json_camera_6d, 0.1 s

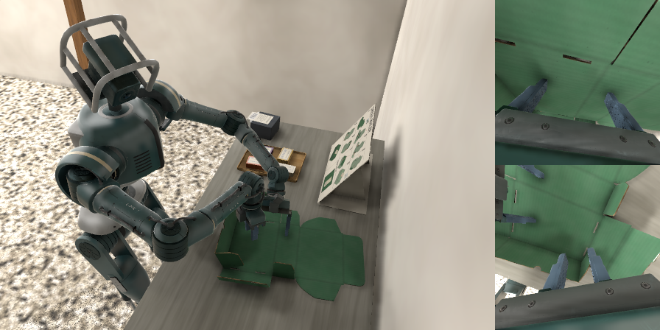R 13 214 1321, 1 77 64, 40 59 -71, 35. L 88 240 1509, -10 98 14, 99 12 -12, 100. Base. Camera 1136, 2 -79 -62
{"right": {"position": [0.013, 0.214, 1.321], "rotation": [0.918, -0.261, 0.298, 0.396, 0.586, -0.707], "gripper": 0.035}, "left": {"position": [0.088, 0.240, 1.509], "rotation": [0.137, -0.126, 0.983, 0.985, 0.121, -0.122], "gripper": 0.100}, "base": [0.000, 0.000, 0.000]}

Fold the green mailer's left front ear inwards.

{"right": {"position": [0.013, 0.222, 1.341], "rotation": [0.774, -0.424, 0.471, 0.634, 0.501, -0.590], "gripper": 0.075}, "left": {"position": [0.086, 0.236, 1.509], "rotation": [0.141, -0.131, 0.981, 0.985, 0.116, -0.126], "gripper": 0.084}, "base": [0.000, 0.000, 0.000]}
